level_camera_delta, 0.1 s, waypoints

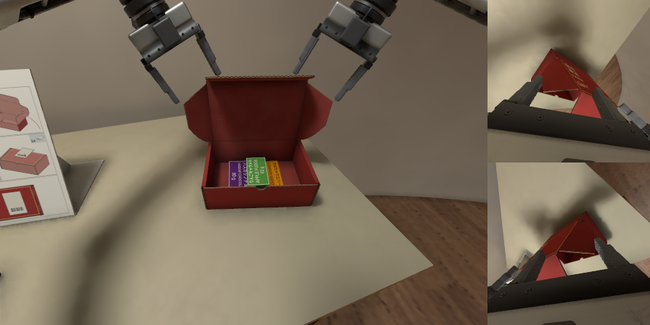R 161 148 425, -42 91 0, 83 38 -41, 95. L -103 148 417, 42 91 2, 80 -38 47, 96. Base. Head -10 42. Camera 377, 0 67 74, 100 0 0

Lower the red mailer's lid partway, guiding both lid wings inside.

R497501500498504499500 L504501500498496502500 B500500500
